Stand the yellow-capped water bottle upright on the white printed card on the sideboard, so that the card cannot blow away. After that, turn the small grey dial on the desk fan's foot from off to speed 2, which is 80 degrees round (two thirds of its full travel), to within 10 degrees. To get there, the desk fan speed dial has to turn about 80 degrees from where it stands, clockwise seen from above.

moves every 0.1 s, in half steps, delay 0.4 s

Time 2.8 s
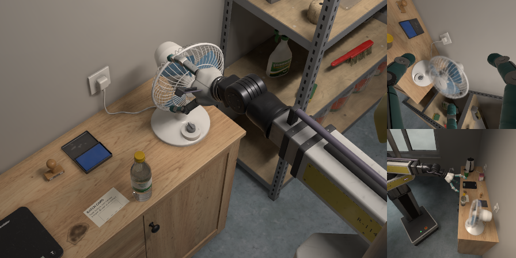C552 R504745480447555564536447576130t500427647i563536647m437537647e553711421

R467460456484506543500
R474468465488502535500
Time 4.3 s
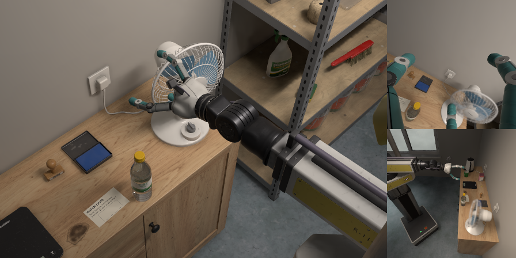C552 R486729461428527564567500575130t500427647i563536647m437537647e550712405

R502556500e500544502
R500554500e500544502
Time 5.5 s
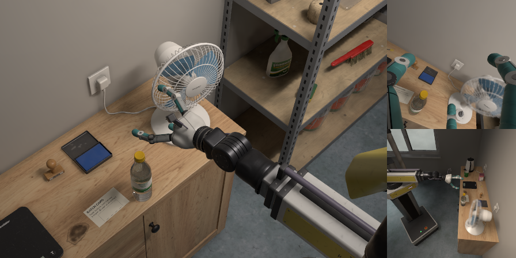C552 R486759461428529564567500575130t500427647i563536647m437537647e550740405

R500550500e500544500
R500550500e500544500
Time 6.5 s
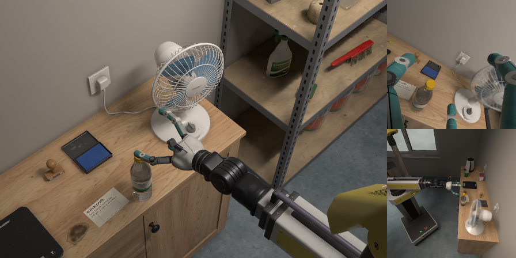C552 R486781461428527564567500575130t500427647i563536647m437537647e550764405

R500504500
R500510500
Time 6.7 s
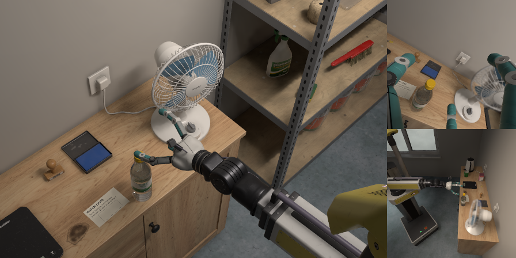C552 R486781461428527564567500575130t500427647i563536647m437537647e550764405

R500520500e500520500
R500530500e500528500
R500540500e500538500
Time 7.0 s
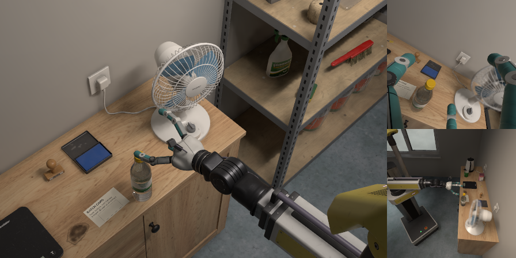C552 R486781461428527564567500575130t500427647i563536647m437537647e550764405

R500548500e500544500
R500554500e500544502
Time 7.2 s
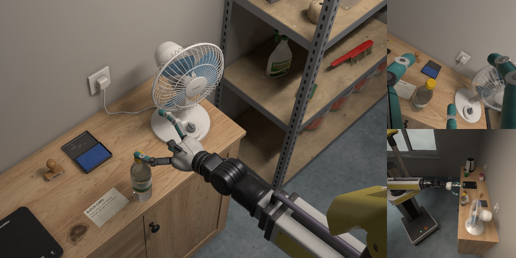C552 R486782461428527564567500575130t500427647i563536647m437537647e550766405

R500558500e498544502
R500554500e500544502
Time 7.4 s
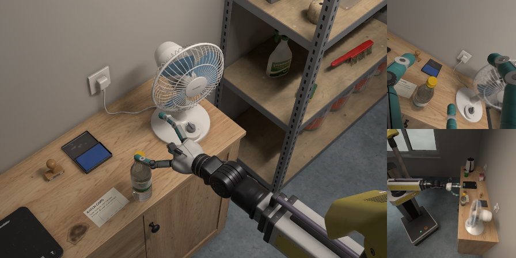C552 R486786461428527564567500575130t500427647i563536647m437537647e550769405

R500552500e500544500
R502550500e500544500
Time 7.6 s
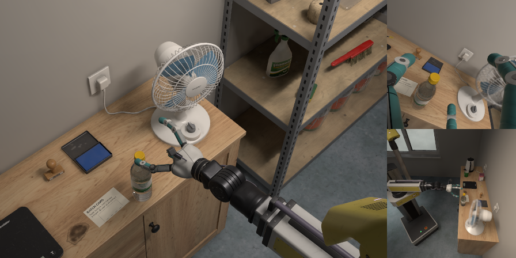C552 R486791461428527564567500575130t500427647i563536647m437537647e550773405

R500548500e502544500
R500550500e500544500
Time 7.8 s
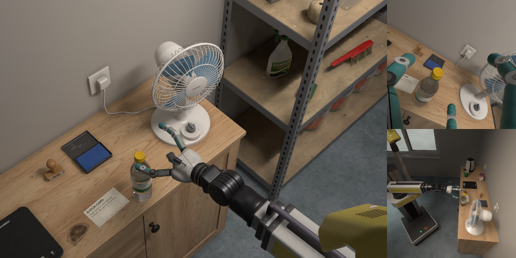C552 R486797461428529564567500575130t500427647i563536647m437537647e550778405

R500552500e500544502
R500550500e500544500
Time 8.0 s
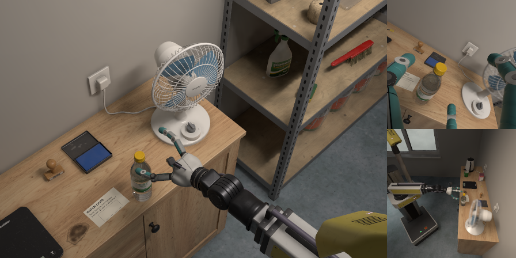C552 R486801461428529564567500575130t500427647i563536647m437537647e550783405

R500550500e500544500
R500548500e500544500
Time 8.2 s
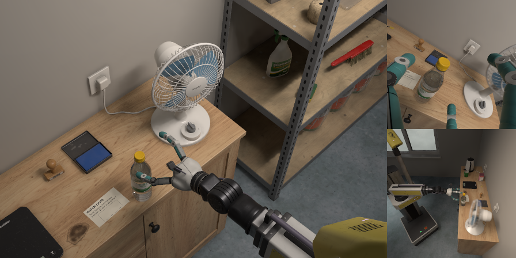C552 R486807461428528564567500575130t500427647i563536647m437537647e550788405

R500550500e500544500
R500548500e500544500
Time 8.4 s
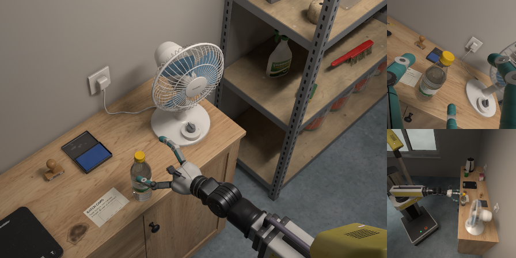C552 R486812461428529564567500575130t500427647i563536647m437537647e550793405

R500552500e500544500
R502550500e500544500
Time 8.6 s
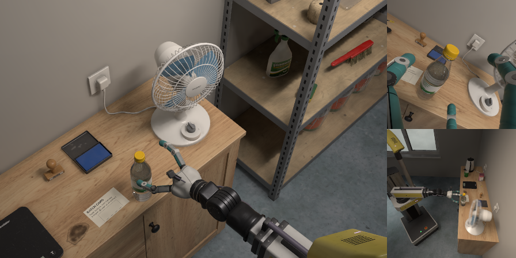C552 R486817461428529564567500575130t500427647i563536647m437537647e550798405

R502550500e502544500
R500550500e500544500
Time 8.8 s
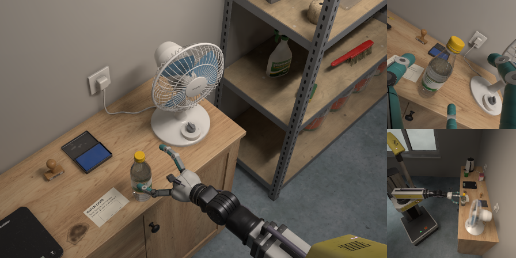C552 R486822461428528564567500575130t500427647i563536647m437537647e550803405

R500548500e500544500
R500542500e502544500
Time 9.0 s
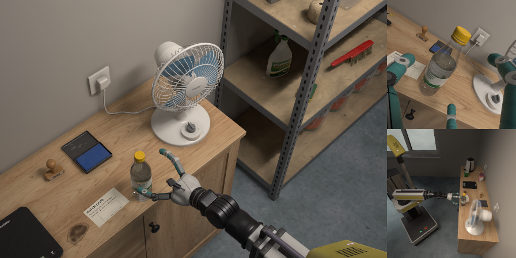C552 R486826461428528564567500575130t500427647i563536647m437537647e550808405

R500532500e502540500
R500522500e500524500
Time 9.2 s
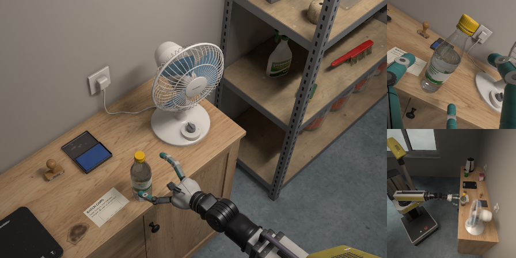C552 R487832461428528564567500575130t500427647i563536647m437537647e550813405

hold
hold
